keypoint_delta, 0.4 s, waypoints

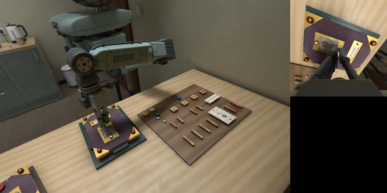R -203 391 405, 0 100 0, -79 0 62, 4. Base. Camera 1324, -6 58 81, 100 10 0

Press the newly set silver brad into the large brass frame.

R500510500497501502504501497 B500500500
